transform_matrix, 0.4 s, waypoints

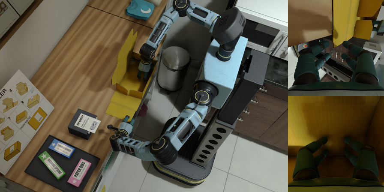R 421 -39 17, 0 0 -100, 3 -100 0, 39, tips 18 -28 131, 19 28 131, -19 28 131, -19 -27 131. L 370 286 14, 3 -82 -57, 2 -57 82, 31, tips 19 23 131, 19 -24 131, -19 -23 131, -19 22 131. Base. Camera 132 992 1520, 13 -51 -85, -92 -38 8
right matrix: 1.000 0.031 0.002 0.421 0.031 -1.000 -0.003 -0.039 0.002 0.003 -1.000 0.017; gripper: 0.039; thumb: 0.018 -0.028 0.131; index: 0.019 0.028 0.131; middle: -0.019 0.028 0.131; ring: -0.019 -0.027 0.131
left matrix: 0.999 0.018 0.030 0.370 0.034 -0.571 -0.820 0.286 0.003 0.821 -0.571 0.014; gripper: 0.031; thumb: 0.019 0.023 0.131; index: 0.019 -0.024 0.131; middle: -0.019 -0.023 0.131; ring: -0.019 0.022 0.131
base: 0.000 0.000 0.000

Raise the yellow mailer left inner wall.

right matrix: 1.000 0.030 0.001 0.421 0.030 -1.000 -0.003 -0.040 0.001 0.003 -1.000 0.010; gripper: 0.041; thumb: 0.019 -0.029 0.131; index: 0.019 0.029 0.132; middle: -0.019 0.027 0.131; ring: -0.019 -0.029 0.132
left matrix: 0.999 0.016 0.032 0.371 0.035 -0.576 -0.817 0.254 0.005 0.818 -0.576 0.034; gripper: 0.030; middle: -0.019 -0.022 0.130
